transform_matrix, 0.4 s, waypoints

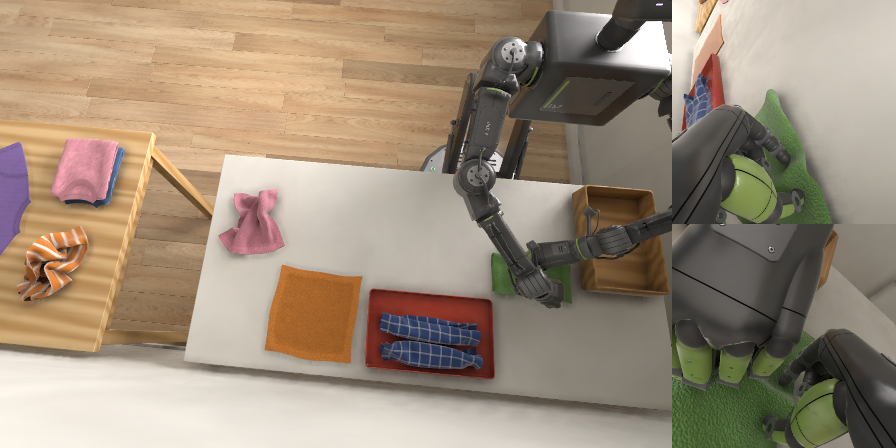R 573 -10 20, -1 0 -100, -1 100 0, 20, tips 15 21 125, 15 69 126, 7 44 74, -10 41 65, -21 39 59. L 491 -11 19, 24 -1 -97, 1 100 -1, 17, tips 14 -24 125, 15 -67 126, 7 -44 74, -10 -40 66, -21 -39 60. Base. Camera 765 -585 1125, -29 -3 -96, -10 99 0
right matrix: -1.000 -0.005 -0.009 0.573 -0.005 1.000 0.004 -0.010 0.009 0.004 -1.000 0.020; gripper: 0.020; thumb: 0.015 0.021 0.125; index: 0.015 0.069 0.126; middle: 0.007 0.044 0.074; ring: -0.010 0.041 0.065; little: -0.021 0.039 0.059
left matrix: -0.970 0.005 0.245 0.491 0.003 1.000 -0.009 -0.011 -0.245 -0.008 -0.970 0.019; gripper: 0.017; thumb: 0.014 -0.024 0.125; index: 0.015 -0.067 0.126; middle: 0.007 -0.044 0.074; ring: -0.010 -0.040 0.066; little: -0.021 -0.039 0.060
base: 0.000 0.000 0.000

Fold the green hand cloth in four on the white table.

right matrix: -1.000 -0.005 -0.013 0.573 -0.005 1.000 0.001 -0.011 0.013 0.001 -1.000 0.015; gripper: 0.000; thumb: 0.015 0.029 0.124; index: 0.016 0.057 0.126; middle: 0.006 0.044 0.074; ring: -0.010 0.041 0.066; little: -0.022 0.040 0.058
left matrix: -0.971 0.004 0.240 0.492 0.003 1.000 -0.004 -0.009 -0.240 -0.003 -0.971 0.014; gripper: 0.004; thumb: 0.015 -0.032 0.124; index: 0.016 -0.057 0.125; middle: 0.006 -0.044 0.074; ring: -0.010 -0.041 0.065; little: -0.021 -0.038 0.059
